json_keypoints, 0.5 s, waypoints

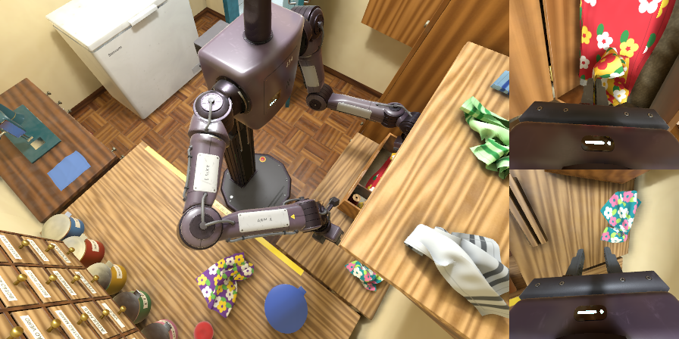R 537 -220 991, 50 11 -86, 86 0 50, 37. L 644 257 961, 47 -4 -88, -88 0 -47, 3. Base. Camera 421 -468 1879, -28 31 -91, 80 61 -4
{"right": {"points": [477.3, -232.5, 1093.6, 512.8, -219.5, 976.2, 562.1, -219.5, 1005.0]}, "left": {"points": [587.4, 261.5, 1066.9, 634.1, 257.1, 955.8, 654.5, 257.1, 966.8]}, "base": [0.0, 0.0, 0.000]}

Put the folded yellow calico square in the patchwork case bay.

{"right": {"points": [477.1, -232.7, 1093.7, 512.6, -219.6, 976.3, 561.9, -219.7, 1005.1]}, "left": {"points": [640.5, 260.1, 1043.1, 677.5, 256.0, 928.6, 696.0, 256.0, 936.3]}}
